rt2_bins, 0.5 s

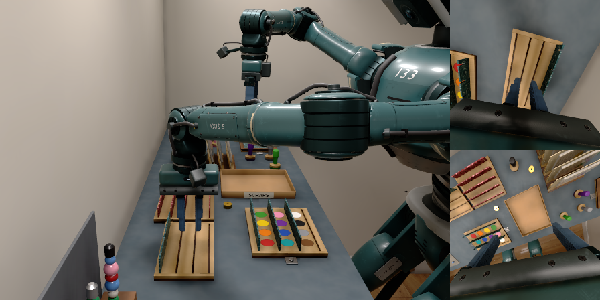R 400 -195 241, -1 -1 -100, -17 -98 1, 110. L 543 131 67, -1 1 -100, 100 1 -1, 20. Base. Camera 495 853 466, -2 -95 -32, -100 2 2

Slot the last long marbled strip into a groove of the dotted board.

0 128 128 128 128 128 128 0 164 138 127 127 128 128 208 128 128 128
